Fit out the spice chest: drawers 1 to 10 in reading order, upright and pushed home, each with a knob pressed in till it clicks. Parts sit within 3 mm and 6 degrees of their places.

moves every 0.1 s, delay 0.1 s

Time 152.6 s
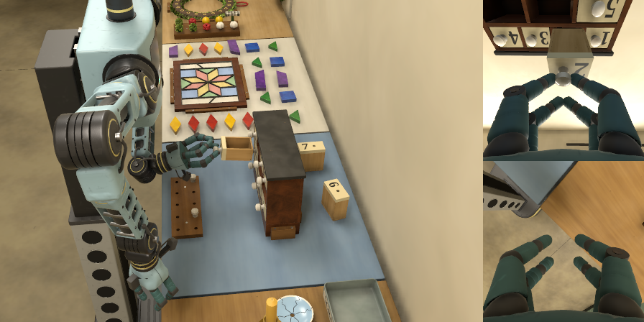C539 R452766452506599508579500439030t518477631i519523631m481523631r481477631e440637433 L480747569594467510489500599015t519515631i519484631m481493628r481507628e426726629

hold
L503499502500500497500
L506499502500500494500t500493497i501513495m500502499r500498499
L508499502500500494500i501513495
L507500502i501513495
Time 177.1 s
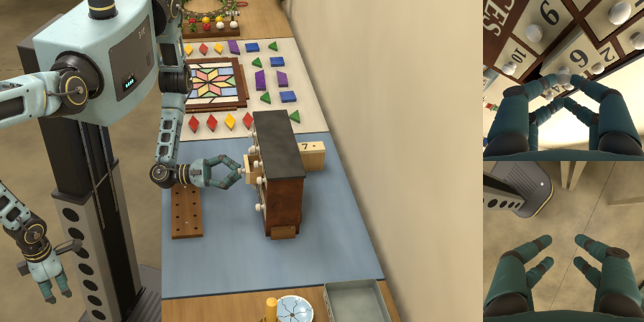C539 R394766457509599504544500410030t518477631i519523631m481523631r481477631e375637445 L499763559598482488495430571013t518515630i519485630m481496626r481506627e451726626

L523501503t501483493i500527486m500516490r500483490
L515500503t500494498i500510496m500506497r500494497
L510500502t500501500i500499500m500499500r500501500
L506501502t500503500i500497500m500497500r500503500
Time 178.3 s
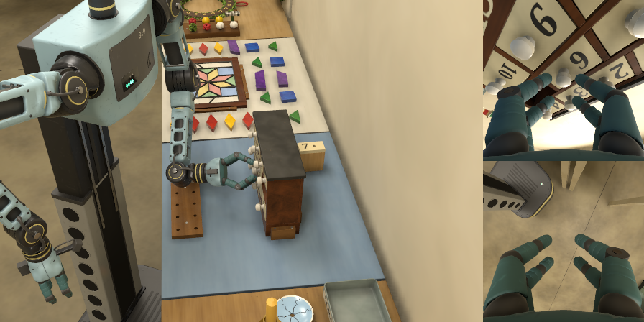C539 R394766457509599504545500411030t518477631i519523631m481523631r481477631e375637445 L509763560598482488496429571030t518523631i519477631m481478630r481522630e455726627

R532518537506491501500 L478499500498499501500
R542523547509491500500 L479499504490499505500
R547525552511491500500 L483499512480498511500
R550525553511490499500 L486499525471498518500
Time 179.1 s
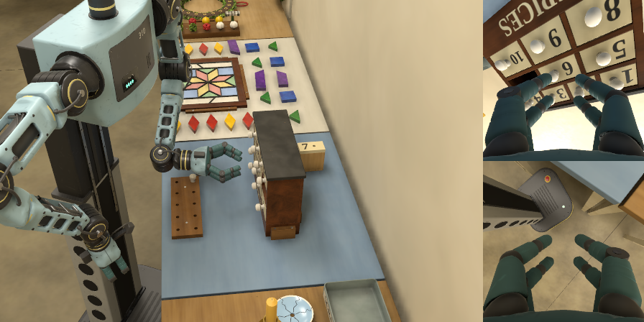C539 R422780486506597523564514424030t518477631i519523631m481523631r481477631e386668437 L497764571600508494508465593030t518523631i519477631m481477631r481523631e449722641

R556505556491480500500 L494505556468493536500
R555499556485478501500e556572529 L494505557471491537500
R554495557481476501500 L495505559473490538500
R552492559478474502500 L496506560476488538500
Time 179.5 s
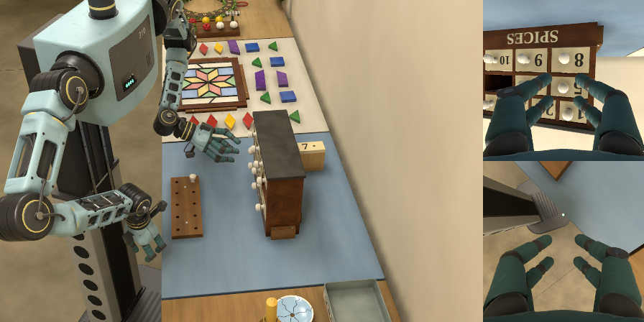C539 R440783505500599516580509440030t518477631i519523631m481523631r481477631e400693443 L494767590588546491507507599030t518523631i519477631m481477631r481523631e453706663

R550490561476474503500 L496506561478486539500
R549489563474473504500e585538583 L495506562481483540500
R547488563473473504500e581522592 L494505564484480540500
R542490558475475504500e568507591 L491503565487475539500
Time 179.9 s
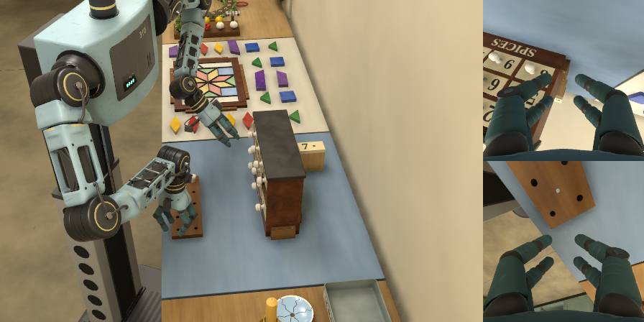C539 R458781525496599488594500466030t518477631i519523631m481523631r481477631e427713465 L492770611560578484482533593030t518523631i519477631m481477631r481523631e466677676

R534492551479478503500 L488500564489470537500
R523496536485483503500 L484497561492463534500
R513500522491488502500 L479495557495458530500
R505501510 L474492551497453525500
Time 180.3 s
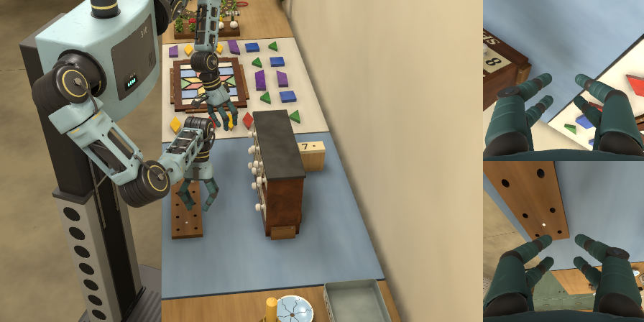C539 R472778542498592460600499494030t518477631i519523631m481523631r481477631e446714493 L487771633525596485439527574030t518523631i519477631m481477631r481523631e475650675

L470491545498449520500
L466491537498445515500
L464491531499444510500
L465493522499447507500
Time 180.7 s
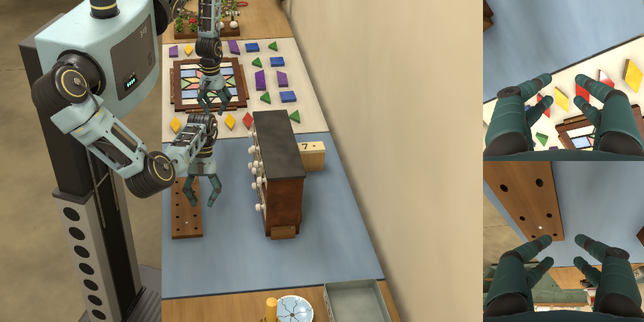C539 R473779545499590457600500499030t518477631i519523631m481523631r481477631e448713498 L477768649506599490403508524030t518523631i519477631m481477631r481523631e473639673

L468494514499454505500
L477496507499466503500
L486498503499477502500
L493499500499488502500
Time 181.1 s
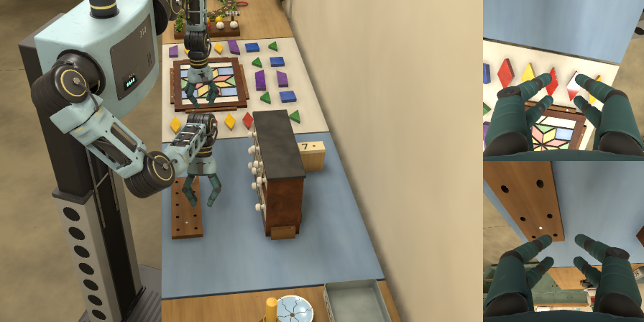C539 R473779545499590457600500499030t518477631i519523631m481523631r481477631e448713498 L467766655505600491405502468030t518523631i519477631m481477631r481523631e462637676

hold
hold
hold
hold
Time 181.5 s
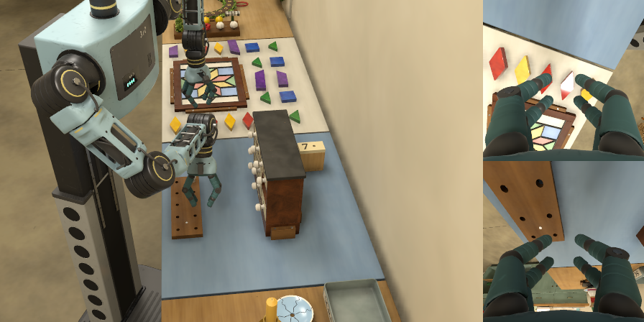C539 R473779545499590457600500499030t518477631i519523631m481523631r481477631e448713498 L465766655504599491409499458030t518523631i519477631m481477631r481523631e461636676

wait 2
R499500498
R498500498 L498499498
R498500498
hold
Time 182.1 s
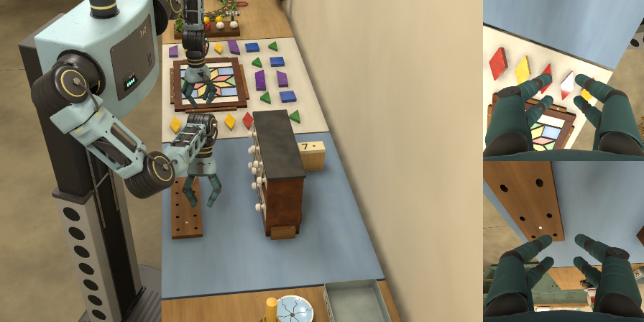C539 R473779545499590457600500499030t518477631i519523631m481523631r481477631e448713498 L465766655504599491409499458030t518523631i519477631m481477631r481523631e461636676

hold
hold
B500500502
B500499508
B500497519
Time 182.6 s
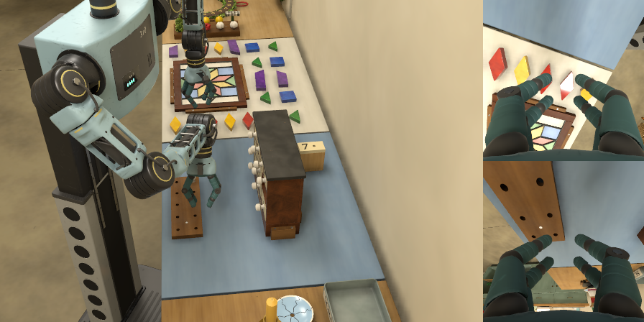C539 R473779544499590457600500499030t518477631i519523631m481523631r481477631e448714497 L465766655504599491409499458030t518523631i519477631m481477631r481523631e461636676

B500496530
B500495540
B500493548
B501492556
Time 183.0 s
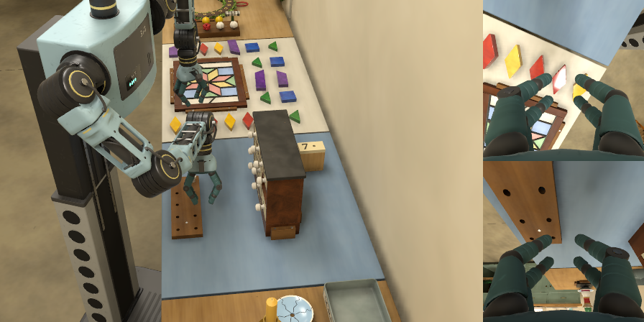C539 R474779548503590457600500507030t518477631i519523631m481523631r481477631e452714499 L457766658504600491413499451030t518523631i519477631m481477631r481523631e451636679

B501491564
B501490570
B500489574
B500489578
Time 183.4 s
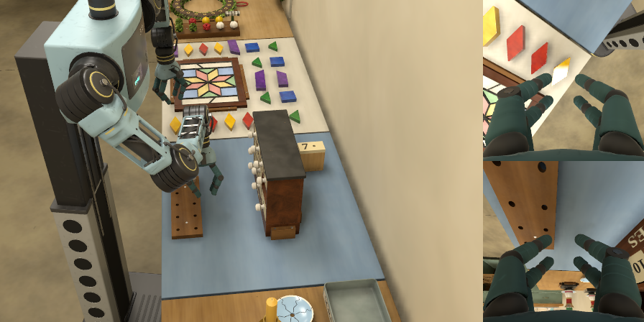C539 R475779557511590459597500526030t518477631i519523631m481523631r481477631e463714505 L438766661506599492424499435030t518523631i519477631m481477631r481523631e428636681

B501489580
B501489580
B501489579
B501490577
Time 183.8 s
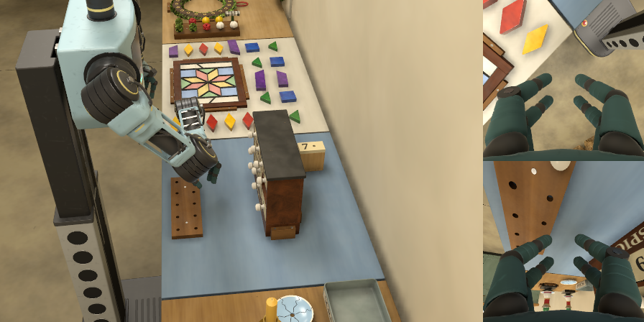C539 R473779568520590462588500548030t518477631i519523631m481523631r481477631e474714514 L412766660508599494441500419030t518523631i519477631m481477631r481523631e398636677

B501490574
B500490568
B500491562
B500493554
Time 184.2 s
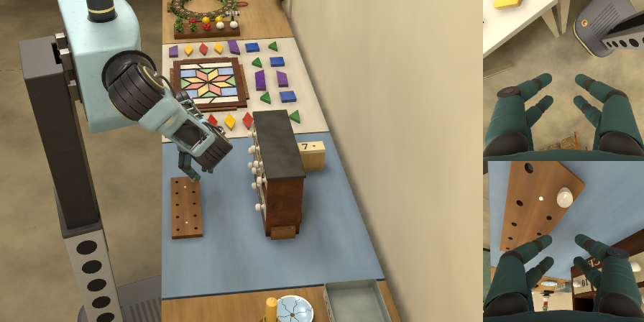C539 R470779577528590468575500566030t518477631i519523631m481523631r481477631e482714525 L390766655509599495460499408030t518523631i519477631m481477631r481523631e373636667

B501494546
B501495537
B500496527
B500498516
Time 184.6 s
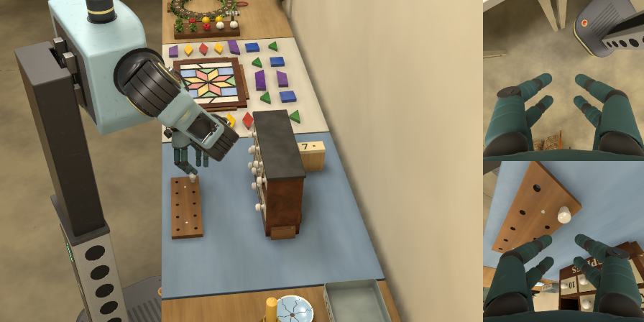C539 R466779583532590472565500576030t518477631i519523631m481523631r481477631e486714534 L376766648510599497474500403030t518523631i519477631m481477631r481523631e357636658

hold
hold
R500501499 B500500500
R500506498
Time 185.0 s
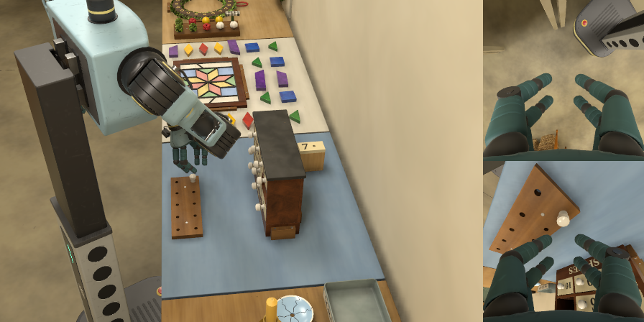C539 R465779584533590473563500578030t518477631i519523631m481523631r481477631e487714535 L374766647510599497477500403030t518523631i519477631m481477631r481523631e354636656

R501512498
R500517498
R500520498
R500519498
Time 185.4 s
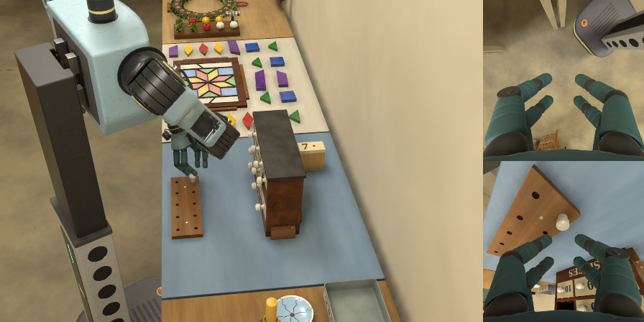C539 R466782584533590473563500578030t518477631i519523631m481523631r481477631e486714535 L374766646510599497477499403030t518523631i519477631m481477631r481523631e354636656

R500515499t500506500i500494500m500496501r500504501
R500509499
R499505499t500506499i500494499m500495500r500505500
Rt500505500i500495500m500494500r500506500
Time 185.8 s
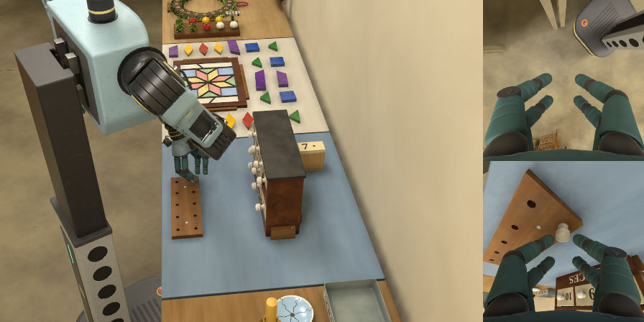C539 R466788584533590473563500578022t518481631i519519631m481520631r481480631e484715536 L374766647510599497477499403030t518523631i519477631m481477631r481523631e354636656

R499501499t500506498i500491497m500492497r500509497
Rt501515493i500476489m500477489r500523489
Rt501523487i500465478m500468480r500532480
R500500499t500520490i500468482m500477487r500522487
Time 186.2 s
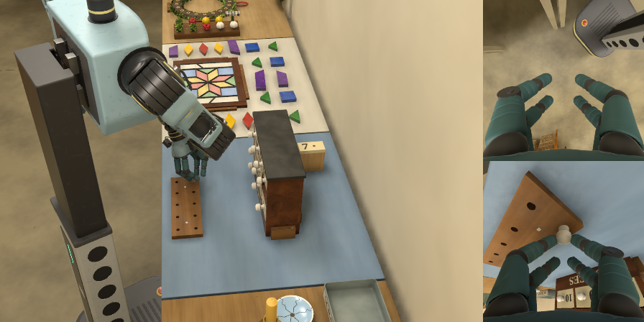C539 R466788584533590473563500578015t518485631i519516631m481509628r481491628e483715536 L374766646510599497477499403030t518523631i519477631m481477631r481523631e354636656

Rt500517492i500470484m500484491r500516491
Ri500471484
R500499499m500485491r500515491
R500494499
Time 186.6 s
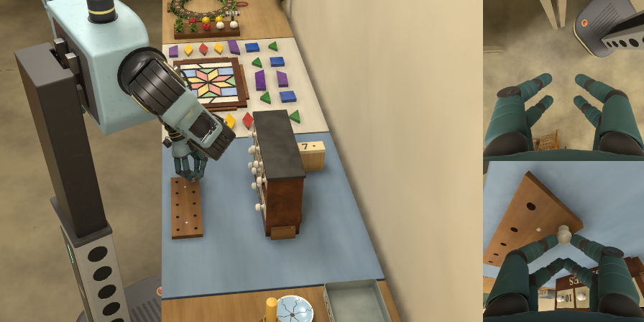C539 R466789584533590473563500578014t519486630i519516631m481505626r481495626e483715536 L374766647510599497477499403030t518523631i519477631m481477631r481523631e354636656

R500488499
R500480499
R501474499500498500500
R506465501501489501500
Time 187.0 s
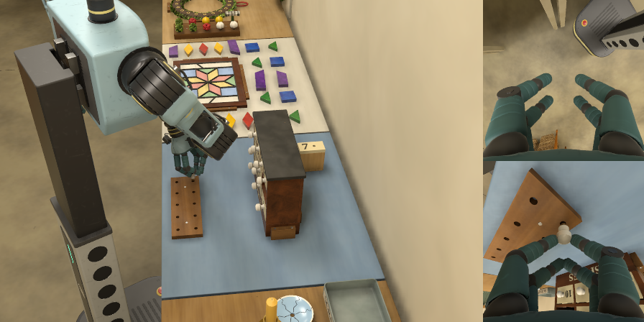C539 R466784584533591473563500578014t519486630i519516631m481505626r481495626e485715535 L374766647510599497477499403030t518523631i519477631m481477631r481523631e354636656

R513457503501479502500e529484498
R523447507502470504500
R532440509502465505500
R541436512503462506500
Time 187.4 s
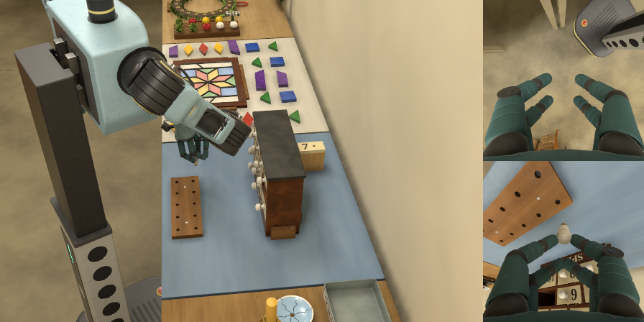C539 R471769587535592484541500591014t519486630i519516631m481505626r481495626e494710534 L374766647510599497477499403030t518523631i519477631m481477631r481523631e354636656

R546435513504461506500
R551437514504461506500
R554440515505462505500
R559444516505463505500
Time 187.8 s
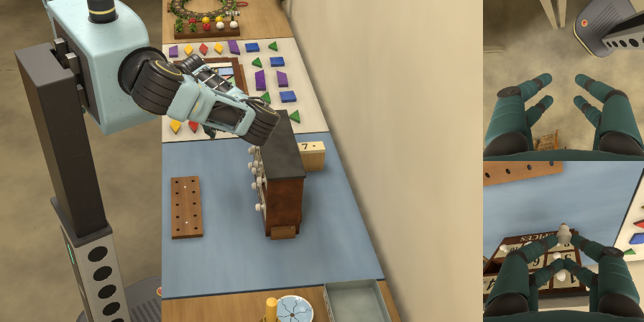C539 R487747592531595504496497600014t519486630i519516631m481505626r481495626e510697527 L374766647510599497477499403030t518523631i519477631m481477631r481523631e354636656

R562448517506464504500e529457466
R567455518507465503500
R571462518508466502500
R575472518507467501500
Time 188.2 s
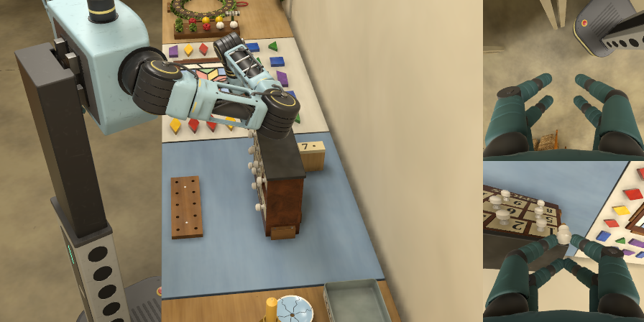C539 R508730599520596522455489589014t519486630i519516631m481505626r481495626e521683516 L374766647510599497477499403030t518523631i519477631m481477631r481523631e354636656

R577483517507469500500
R577499516506472497500
R575514515506476495500t500516493i501471484
R569531513505480493500i501471484
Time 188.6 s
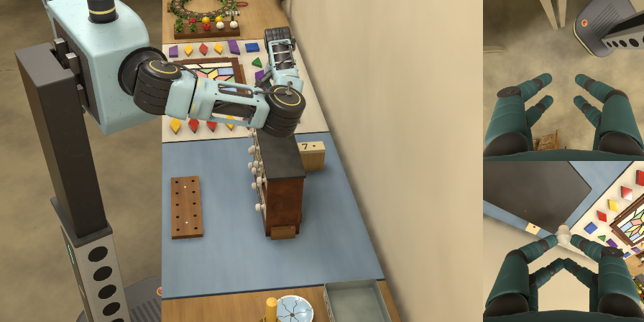C539 R534725606509594534427483566014t519486630i519516631m481505626r481495626e524677510 L374766647510599497477499403030t518523631i519477631m481477631r481523631e354636656

R561545511503484491500i501471484
R550559508501488489500i501471484
R539568506500490487500i501471484
R526570503499491488500i502471484m500485492r500515492
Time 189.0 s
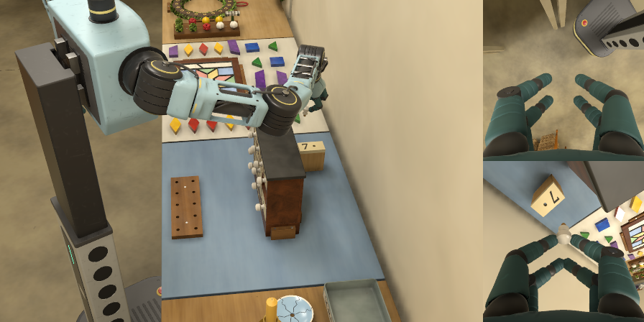C539 R555741610510592539414488550014t519486630i519516631m481505626r481495626e522681517 L374766647510600497477500403030t518523631i519477631m481477631r481523631e354636656

R516564501499492489500i502471484
R507549499499493492500i502471484
R501533499499494495500i502471484
R498518498499496497500i502472485r500514492
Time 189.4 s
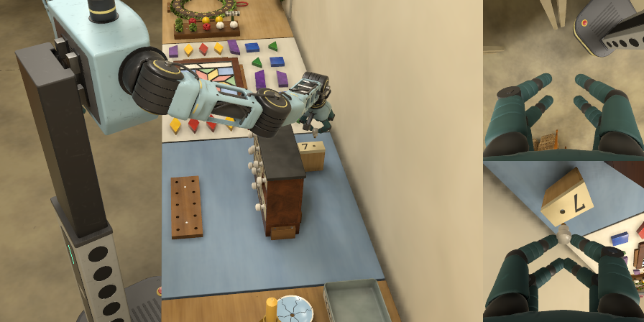C539 R562761611516590540409498542014t519486630i519516631m481505627r481495627e516688525 L374766647510599497477499403030t518523631i519477631m481477631r481523631e354636656

Rt500515494i502472485m500486492
Ri502472485
Ri502472485r500513492
Ri502473486m500487493r500513493
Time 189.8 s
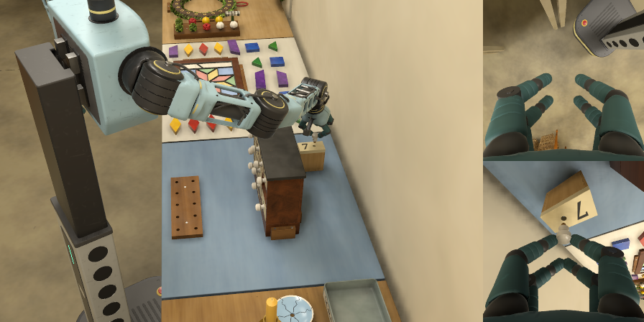C539 R562764611517590539408500539014t519486630i519516631m481505627r481495627e515690527 L374766647510599497477499403030t518523631i519477631m481477631r481523631e354636656

Ri502474486
R499499499t499514494i502474486m500488493r500512493
Ri502474486
R499498500t500514494i502474486
Rt500515494i502474486
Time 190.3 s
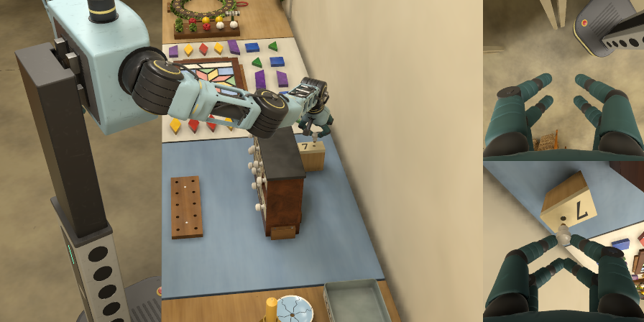C539 R561764611517590539408500539014t518485630i519516630m481506627r481495627e515690527 L374766647510599497477499403030t518523631i519477631m481477631r481523631e354636656

R499499499i502473486m500487493r500513493
Ri502473486
Ri502473486
Ri502474486
R499502498500500501500i502474486
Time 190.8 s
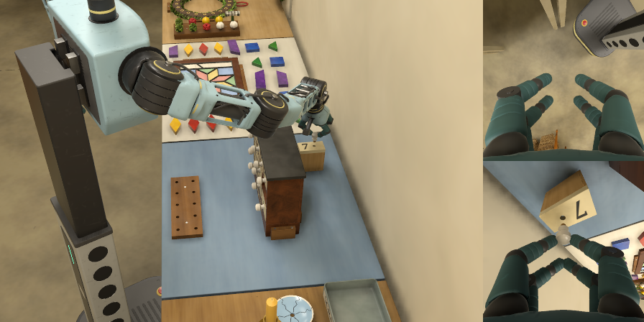C539 R561764612517590539408500539014t518485630i519515630m481506627r481495627e515690527 L374766647510599497477499403030t518523631i519477631m481477631r481523631e354636656

R499506497499500502500i502474487
R500509497i502474487
R500509497i502474487
R500509498i502474487r500512493
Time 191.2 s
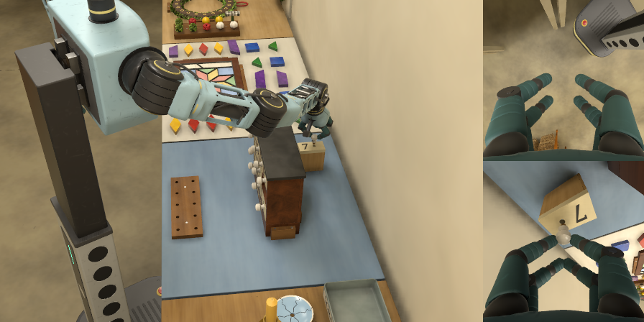C539 R561766611515591538408499539014t518485630i519515630m481506627r481495627e514691528 L374766647510599497477499403030t518523631i519477631m481477631r481523631e354636656

R499509498i502474487
R499508498i502474487
Ri502474487
Ri502474486
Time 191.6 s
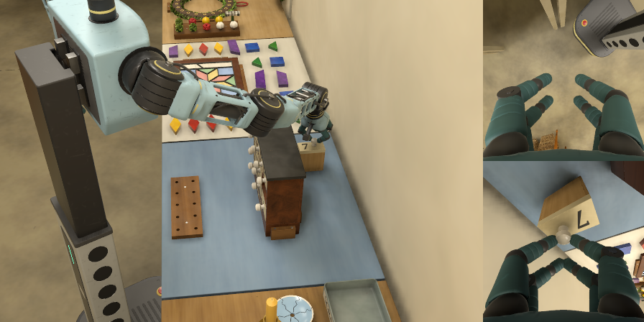C539 R561769611515591538408499539014t518485630i519515630m481506627r481495627e513692530 L374766647510599497477499403030t518523631i519477631m481477631r481523631e354636656

Ri502474486
R500499499i502474486
Ri502474486
Ri502474486
Ri502474486
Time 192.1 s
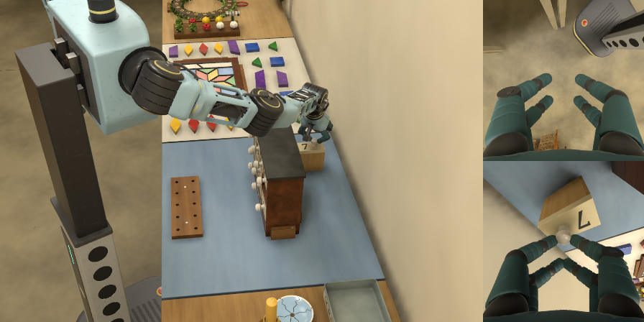C539 R561769611515591538408499539014t518485630i519515630m481506627r481495627e512692530 L374766647510599497477499403030t518523631i519477631m481477631r481523631e354636656

Ri502474486
Ri502474486
Ri502474486
R500499498i502474486
Ri502474486
Ri502474486
Ri502474486
Ri502474486
R499500498i502474486
R499504498i502474486
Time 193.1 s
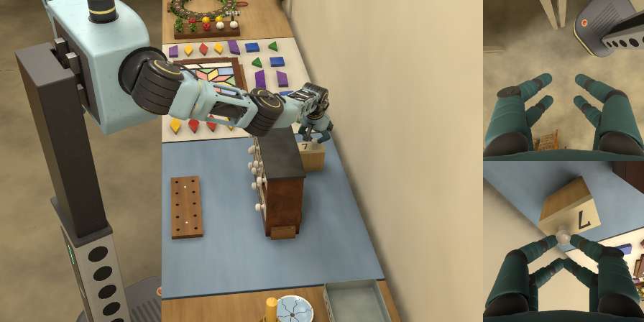C539 R561769611516591538408499539014t518485630i519515630m481506627r481495627e512692531 L374766647510599497477499403030t518523631i519477631m481477631r481523631e354636656

R499507499i502474486
R499509499499500500500i502474486
R499511498i502474487r500513493
R499513498t501516493i502473486m500486492r500514492
